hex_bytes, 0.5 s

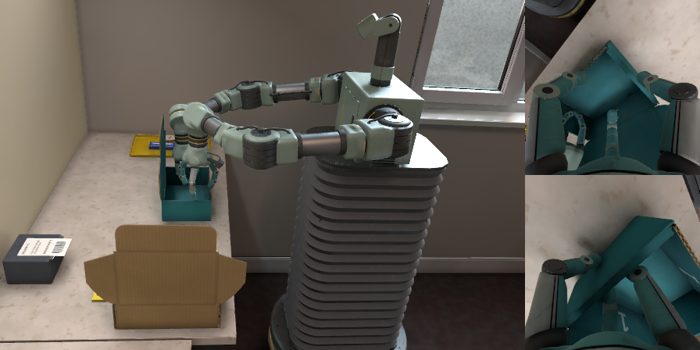R -204 817 1506, 11 99 -4, 34 -8 -94, 11, tips 0 -28 144, 5 -4 147, -5 -5 147. L -154 737 1324, -2 100 2, -9 2 -100, 79, tips 0 48 147, 41 -24 147, -41 -24 147. Base. Camera 1627, 4 46 89, 100 -8 0

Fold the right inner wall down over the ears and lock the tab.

800800800800800800DB180080080080080080080080080090948180F87179ABBF6CF800800800800800800800800800800800800
